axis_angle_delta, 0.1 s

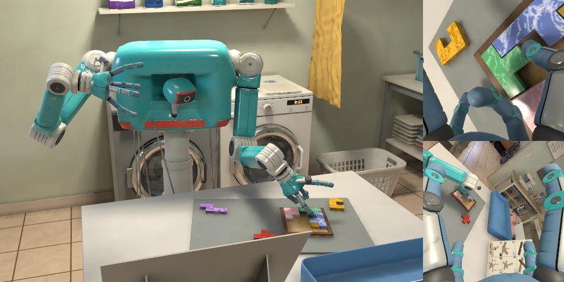R 428 -92 443, -7 98 -19, 99 8 8, 126, tips 0 -73 123, 72 0 123, 0 72 123, -72 0 123. L 398 438 43, -1 62 -78, 99 -8 -7, 87, tips 0 50 123, 97 0 107, 0 -50 123, 17 0 79. Camera 1769 74 765, -94 3 -34, 4 100 -1

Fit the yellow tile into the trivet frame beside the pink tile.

right position: 0.0 0.0 0.0
left position: 0.0 0.0 -0.2; gripper: 8.7; thumb: 0.0 0.0 0.0; index: 0.0 0.0 0.0; middle: 0.0 0.0 0.0; ring: 0.0 0.0 0.1
